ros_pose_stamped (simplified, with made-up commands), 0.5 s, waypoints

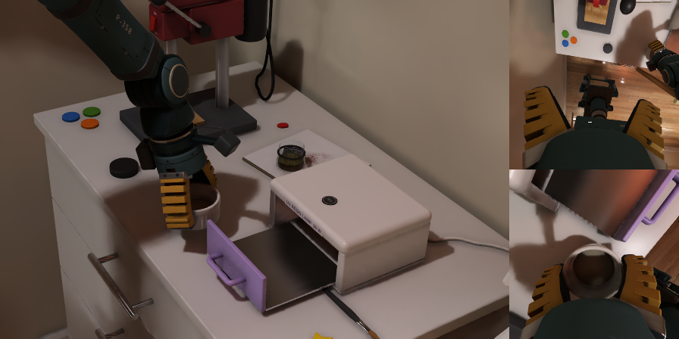R 635 -144 56, 17 -19 -97, -75 -66 0, 68. L 569 131 372, 0 0 -100, 0 -100 0, 87. Camera 167 -1030 751, 46 71 -53, 85 -52 3
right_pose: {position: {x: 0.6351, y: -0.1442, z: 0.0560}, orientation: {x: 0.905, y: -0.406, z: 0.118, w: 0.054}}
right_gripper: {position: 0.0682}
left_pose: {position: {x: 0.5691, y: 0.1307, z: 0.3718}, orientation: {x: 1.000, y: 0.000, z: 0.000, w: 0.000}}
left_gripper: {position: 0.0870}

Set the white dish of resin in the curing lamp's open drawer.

right_pose: {position: {x: 0.6584, y: -0.1844, z: 0.1107}, orientation: {x: 0.954, y: -0.269, z: 0.126, w: 0.037}}
right_gripper: {position: 0.0534}
left_pose: {position: {x: 0.5689, y: 0.1306, z: 0.3720}, orientation: {x: 1.000, y: 0.000, z: 0.000, w: 0.000}}
